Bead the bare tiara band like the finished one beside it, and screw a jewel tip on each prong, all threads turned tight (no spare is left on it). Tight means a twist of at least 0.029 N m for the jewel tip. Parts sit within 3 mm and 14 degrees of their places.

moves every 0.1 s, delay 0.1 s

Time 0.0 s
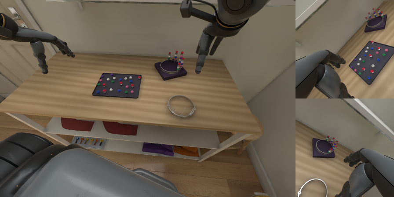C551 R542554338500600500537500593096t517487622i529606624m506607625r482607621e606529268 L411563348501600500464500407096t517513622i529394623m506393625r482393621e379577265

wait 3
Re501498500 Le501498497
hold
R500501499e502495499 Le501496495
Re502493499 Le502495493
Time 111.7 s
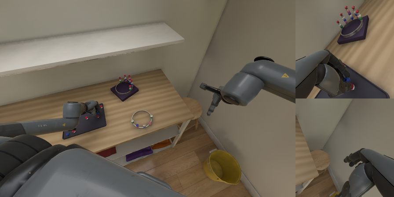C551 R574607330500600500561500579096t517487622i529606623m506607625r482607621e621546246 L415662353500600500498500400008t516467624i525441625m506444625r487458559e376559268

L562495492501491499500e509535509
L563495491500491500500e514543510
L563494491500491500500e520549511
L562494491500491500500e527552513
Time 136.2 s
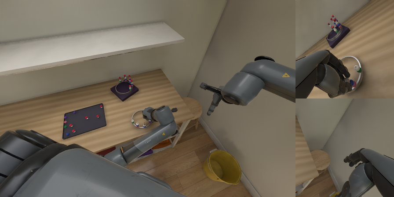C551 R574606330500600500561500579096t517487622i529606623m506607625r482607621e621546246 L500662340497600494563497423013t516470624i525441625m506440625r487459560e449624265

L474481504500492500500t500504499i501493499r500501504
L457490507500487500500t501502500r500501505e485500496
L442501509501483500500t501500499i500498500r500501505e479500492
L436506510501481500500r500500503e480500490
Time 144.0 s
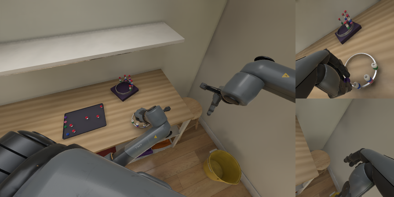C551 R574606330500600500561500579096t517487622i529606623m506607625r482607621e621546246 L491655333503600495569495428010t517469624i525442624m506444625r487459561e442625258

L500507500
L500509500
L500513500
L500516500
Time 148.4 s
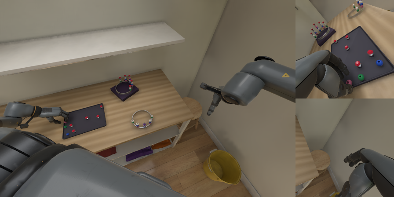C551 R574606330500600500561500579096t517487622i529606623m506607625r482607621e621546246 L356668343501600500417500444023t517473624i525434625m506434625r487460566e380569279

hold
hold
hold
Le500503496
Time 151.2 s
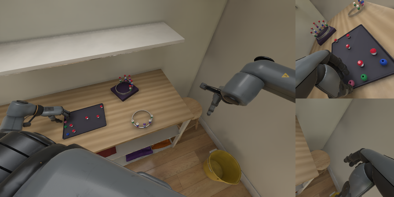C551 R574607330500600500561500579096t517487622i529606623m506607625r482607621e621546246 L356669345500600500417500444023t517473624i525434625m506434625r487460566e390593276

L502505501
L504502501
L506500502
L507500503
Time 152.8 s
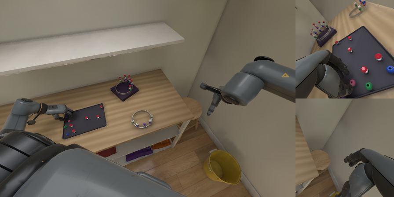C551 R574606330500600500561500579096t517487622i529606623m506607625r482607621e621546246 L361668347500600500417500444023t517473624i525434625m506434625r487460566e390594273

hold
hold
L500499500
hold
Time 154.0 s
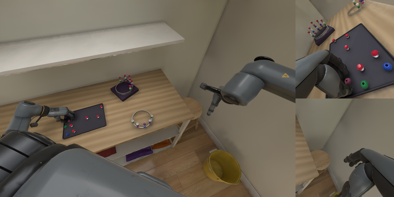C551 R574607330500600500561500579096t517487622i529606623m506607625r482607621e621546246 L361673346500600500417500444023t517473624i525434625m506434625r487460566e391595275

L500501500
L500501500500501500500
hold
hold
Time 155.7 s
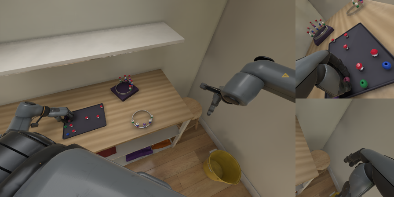C551 R574606330500600500561500579096t517487622i529606623m506607625r482607621e621546246 L361674346500600500417500444009t517467624i525440624m506443624r487460564e392595276

L516484498e498507473
L533483496500499500500r500499498
L548485494
L559488494
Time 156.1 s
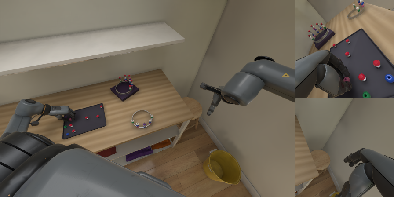C551 R574606330500600500561500579096t517487622i529606623m506607625r482607621e621546246 L369668345499600500417499444009t517466624i525439625m506443624r487460562e391597265

L563491494
L563491494e509508473
L562491494501500499500e510508478
L562491494e508506482
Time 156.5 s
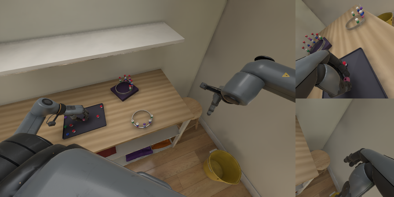C551 R574606330500600500561500579096t517487622i529606623m506607625r482607621e621546246 L395663342499600499417499444009t517466624i525439625m506443624r487459560e393600250

L562491494e507505487
L562491494e507505492
L562490494e507505496
L562491494
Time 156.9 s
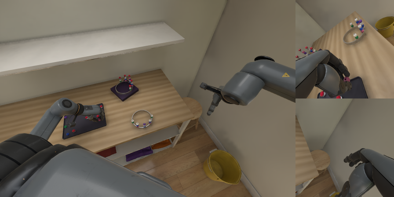C551 R574606330500600500561500579096t517487622i529606623m506607625r482607621e621546246 L423659340499600500417499444009t517466624i525439625m506443624r487459560e396602243

L561491494
L561490494
L562490494t500494498r500499499
L562490494
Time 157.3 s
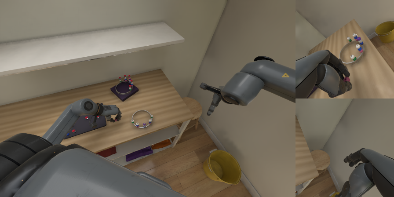C551 R574606330500600500561500579096t517487622i529606623m506607625r482607621e621546246 L450656337499600499417499444009t517466624i525439625m506443624r487459560e399605245

L561491494501500500500
L560491494
L555492495
L545495495
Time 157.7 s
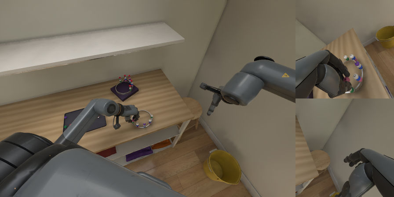C551 R574606330500600500561500579096t517487622i529606623m506607625r482607621e621546246 L478652334499600500417499444009t517466623i525439625m506443624r487458559e406612252

L528503497
L513509498
L504507499
hold
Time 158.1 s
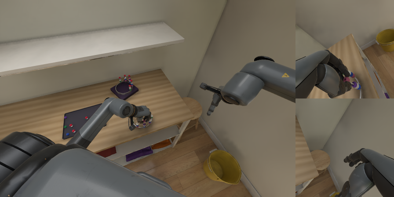C551 R574606330500600500561500579096t517487622i529606623m506607625r482607621e621546246 L491653333499600500417499444009t517466623i525439625m506443624r487458559e413616256

hold
hold
L499502501
L498503502
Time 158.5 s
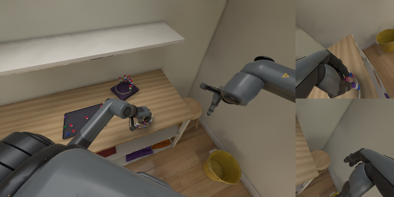C551 R574606330500600500561500579096t517487622i529606623m506607625r482607621e621546246 L492653333500600500417499444009t517466623i525439625m506443624r487458559e414616256

L498504502
L499506501
L500508500
L500509499
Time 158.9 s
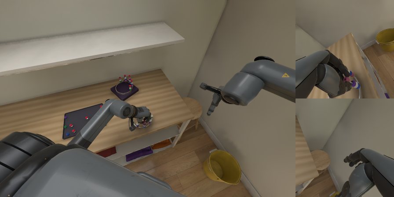C551 R574606330500600500561500579096t517487622i529606623m506607625r482607621e621546246 L491655334500600500417500444009t517466623i525439625m506443624r487458559e414616256

L500509499
L500508500
L500505500
hold
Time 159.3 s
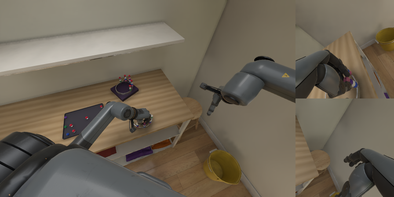C551 R574606330500600500561500579096t517487622i529606623m506607625r482607621e621546246 L491659334499600500417499444009t517466623i525439625m506443624r487458559e414617255

hold
hold
Lt500497500i500502500m500501500
L500499500t500499500i500501500m500501500
L500500500t500501500i500499500m500499500
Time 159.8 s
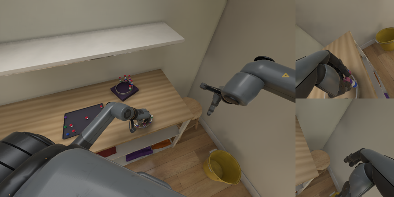C551 R574606330500600500561500579096t517487622i529606623m506607625r482607621e621546246 L491660334499600500417499444009t517467623i525439625m506443624r487458559e414617255

L500500500t500502500i500498500m500498500
L500494500i500497500m500497500
L499487501t500503500i500497500m500497500
L490481503500497500500t500503500i500497500m500494500r500501503
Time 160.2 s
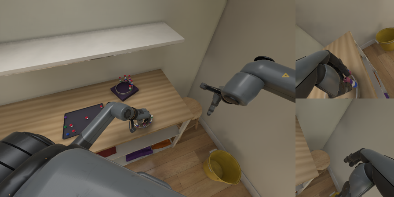C551 R574606330500600500561500579096t517487622i529606623m506607625r482607621e621546246 L491659333500600500417500444014t516469624i525437625m506440625r487458559e414617255

L479481505500492500500t500503500r500501505
L462492509500486500500m500496500r500501505
L448505513500481500500r500501504
L441511514500479500500
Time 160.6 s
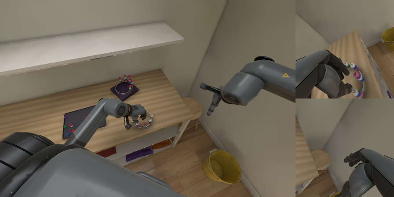C551 R574607330500600500561500579096t517487622i529606623m506607625r482607621e621546246 L481652336500600500424500434021t516472624i525434625m506435625r487459564e411615251

L440511514500479500500e493492478
L441511515500479500500r500500501
L442511515500479501500e512503483
L441511515500479501500e516506486
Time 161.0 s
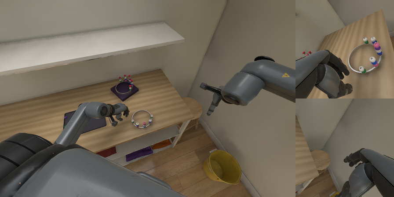C551 R574606330500600500561500579096t517487622i529606623m506607625r482607621e621546246 L455657342501600500449500414021t516472624i525434625m506434625r487460566e408612241

L441512514500478501500e512505493
L441511515500478501500e518509499
L442511515500479501500e516509504
L449510513500481501500
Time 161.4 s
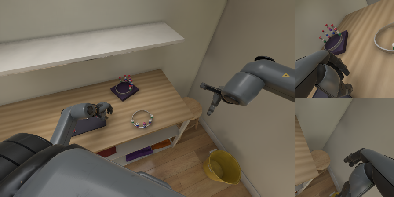C551 R574606330500600500561500579096t517487622i529606623m506607625r482607621e621546246 L428661349501600500480500402021t516472624i525434625m506434625r487460566e415615238

L457508512500484501500e509506510
L469505509500489501500e514508510
L482503505500494501500e510506506
L493502502501497501500
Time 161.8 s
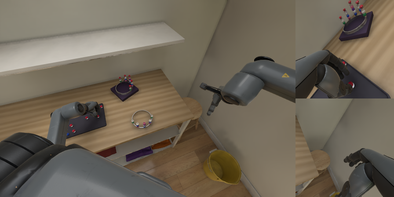C551 R574607330500600500561499579096t517487622i529606623m506607625r482607621e621546246 L409665353501600499504499400021t516472624i525434625m506434625r487460566e420618242

L499501501
hold
hold
L502503499
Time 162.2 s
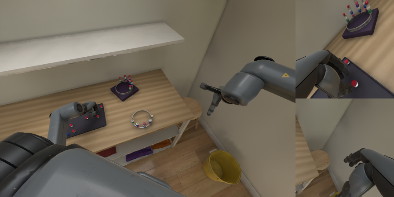C551 R574606330500600500561500579096t517487622i529606623m506607625r482607621e621546246 L407665354500600500507500400021t516472624i525434625m506434625r487460566e421618243

L503508498
L504514498
L504517498
L503515499
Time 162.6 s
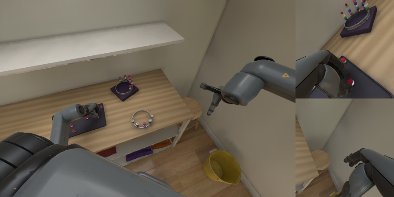C551 R574606330500600500561500579096t517487622i529606623m506607625r482607621e621546246 L408670353500600500507500400021t516472624i525434625m506434625r487460566e422619242

L501511499
L500505500
hold
hold
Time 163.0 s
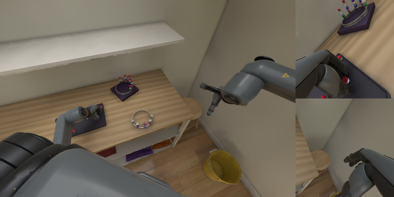C551 R574606330500600500561500579096t517487622i529606623m506607625r482607621e621546246 L409674353500600500507500400021t516472624i525434625m506434625r487460566e424619242

hold
Lt500494500i499506500m500505500
hold
Li499506500m500505500
Lt500495500i499507500m500505500
Lt500495500i499507500m500505500
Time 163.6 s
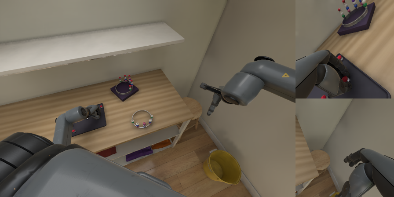C551 R574606330500600500561500579096t517487622i529606623m506607625r482607621e621546246 L409674353500600500507500400011t516467624i525440625m506439625r487460566e424619242

Lt501500500i500501499m500505500
Lt501498499i500502498m500501499
Lt501492498i499507498m500502499
Lt501486496i499509498m500503498r500500497
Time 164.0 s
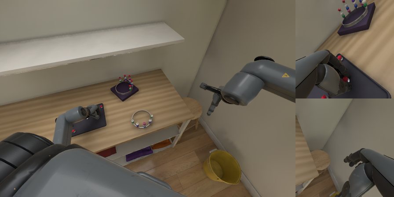C551 R574606330500600500561500579096t517487622i529606623m506607625r482607621e621546246 L408674353500600500507500400009t517467624i524442625m506443625r487460566e424619242

hold
L500497499m500504498r500500497
L500491500r500500497
L509485499500502500500r500500497
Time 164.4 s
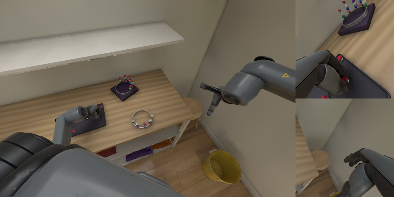C551 R574606330500600500561500579096t517487622i529606623m506607625r482607621e621546246 L409673353500600500507500400006t515465624i524443626m506443625r487460563e423619242

L525482495500505500500
L541484492500507500500t503489497r500500497e506500489
L553488490500509500500e509500489
L560490489500511500500t503488496i499508497r500499497e513501490
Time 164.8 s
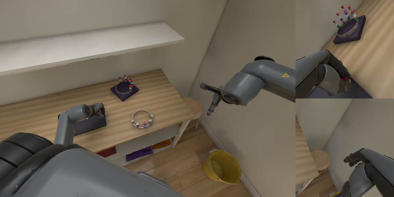C551 R574606330500600500561500579096t517487622i529606623m506607625r482607621e621546246 L422666351500600500499500400006t516465624i524443626m506443624r487460560e425619239

L561491488500511500500t502486496i499509497m500505498e514501491
L561491488499511499500i499510497e514502494
L561491488499511499500t502485495r500499499e514502497
L557492490500511500500m500506497e513502498
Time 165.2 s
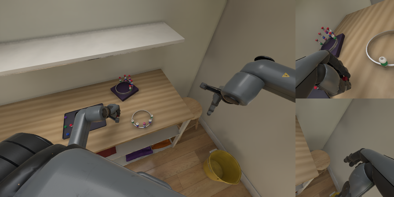C551 R574606330500600500561500579096t517487622i529606623m506607625r482607621e621546246 L449662345500600500482500402006t516465624i524443626m506443624r487459558e431619235

L551493491500510500500i499510496r500499499e512502500
L540494493500507499500e509502501
L526496495500504499500e501501502
L513498497500503499500e494500503
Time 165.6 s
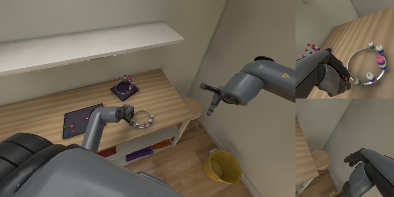C551 R574606330500600500561500579096t517487622i529606623m506607625r482607621e621546246 L470660342500600500470500405005t515465624i524443625m506443624r486458557e436620235

Lt503487496i499509497m500504498e494500502
L500500500t503489497i499508497
hold
hold
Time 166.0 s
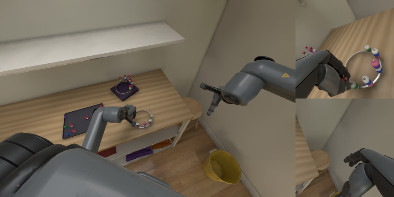C551 R574606330500600500561500579096t517487622i529606623m506607625r482607621e621546246 L472659341500600500468500405006t516465624i524443626m506443624r486458557e435620235

L500501499
L500502498
L500502498
L500502498e497499500
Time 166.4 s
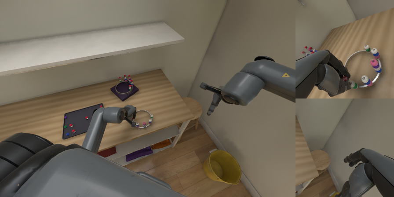C551 R574606330500600500561500579096t517487622i529606623m506607625r482607621e621546246 L472660341500600500468500405006t516465624i524443625m506443624r486458557e435620235

L500503499e496499500
L500503500
L500504500
L501504500
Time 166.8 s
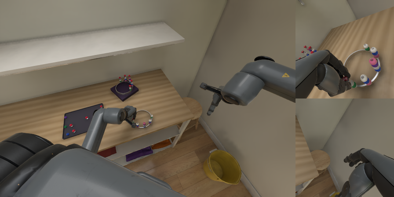C551 R574606330500600500561500579096t517487622i529606623m506607625r482607621e621546246 L472661340500600500468500405006t516465624i524443625m506443624r486458557e434620235

L501504500
L500504500
hold
Lt502487496
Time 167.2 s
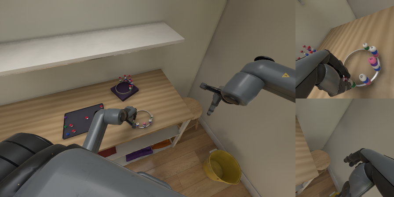C551 R574606330500600500561500579096t517487622i529606623m506607625r482607621e621546246 L472663341500600500468500405006t516466624i524444625m506443624r486458557e434620235

Lt502486495
Lt503485495i499509497m500505498
L500502499500502500500
L500502499500514500500t503486496m500504499e476498512
L499502499499529501500e453494526
L498503499499541501500t502487496i499508497
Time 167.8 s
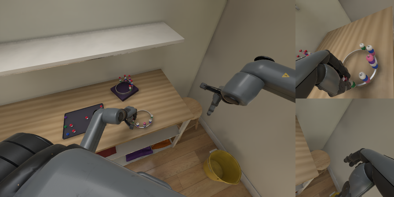C551 R574606330500600500561500579096t517487622i529606623m506607625r482607621e621546246 L472662341500600501454501411006t516465624i524443625m506443624r486458557e429620237

L498503499499549500500
L497503499499553500500e461485552
L497504499498553500500
L497504499498553500500
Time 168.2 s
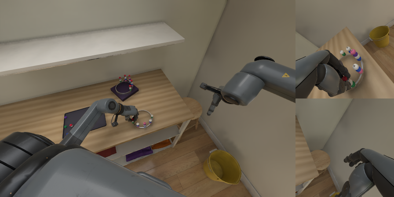C551 R574606330500600500561500579096t517487622i529606623m506607625r482607621e621546246 L472662341500600501406500465006t516465624i524443625m506443625r486458557e410614255

L497504500499553500500
L497504500499553500500e507491551
L497504500499552500500e513491548
L497503500499545500500e513491541
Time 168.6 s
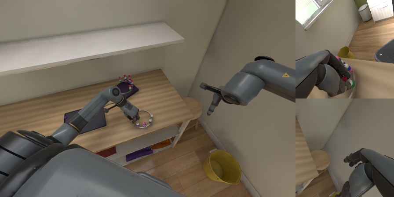C551 R574606330500600500561499579096t517487622i529606623m506607625r482607621e621546246 L472662341500600501410500543006t516465624i524443625m506443625r486458557e408610278

L497503500499536501500
L497503500499521501500
hold
hold
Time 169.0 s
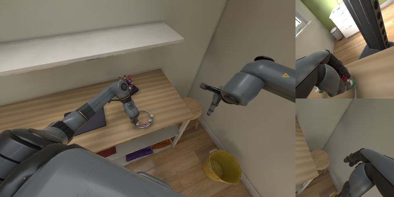C551 R574606330500600500561500579096t517487622i529606623m506607625r482607621e621546246 L471662341501600500436500577006t515465624i524443625m506443625r486458556e412606291

hold
Lt502493498i500504499m500503499
L499502500t500499500i500501500m500501500
L500501500t500501500i500499500m500499500
L501500500500498501500t500502500i500499500m500498500
